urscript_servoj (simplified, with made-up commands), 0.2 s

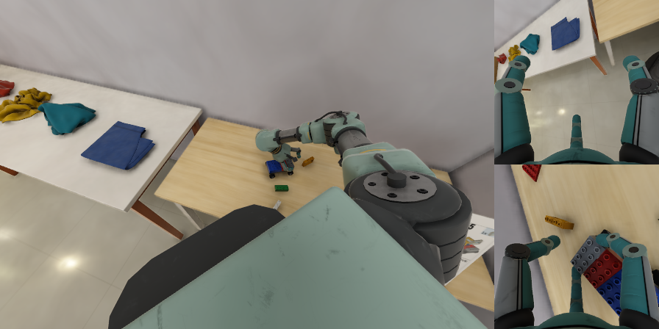R joints 54 50 -92 81 88 -116 12, 396 -499 69, -23 -61 -76, 26 71 -66, 64, tips 0 -37 146, 36 21 147, -36 21 147. L joints -30 68 74 122 -109 106 -142, 346 464 495, 66 -35 -66, -56 -82 -12, 142, tips 0 82 147, 71 -41 147, -71 -41 147. Torso joints 472. Base. Head -32 55. Camera 85 -37 757, 49 -30 -82, -53 -85 0
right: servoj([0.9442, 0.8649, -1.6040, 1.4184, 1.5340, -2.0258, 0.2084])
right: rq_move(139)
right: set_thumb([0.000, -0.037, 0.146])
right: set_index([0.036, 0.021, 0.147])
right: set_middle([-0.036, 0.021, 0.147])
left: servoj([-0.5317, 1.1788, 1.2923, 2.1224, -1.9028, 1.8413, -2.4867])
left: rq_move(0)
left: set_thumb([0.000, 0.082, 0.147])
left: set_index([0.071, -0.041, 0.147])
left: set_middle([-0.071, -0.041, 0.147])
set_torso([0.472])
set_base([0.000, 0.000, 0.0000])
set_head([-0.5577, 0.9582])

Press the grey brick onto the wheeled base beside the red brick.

right: servoj([0.9398, 0.8597, -1.6035, 1.4110, 1.5282, -2.0193, 0.2052])
right: rq_move(167)
right: set_thumb([0.000, -0.037, 0.147])
right: set_index([-0.010, 0.015, 0.128])
right: set_middle([0.010, 0.015, 0.128])
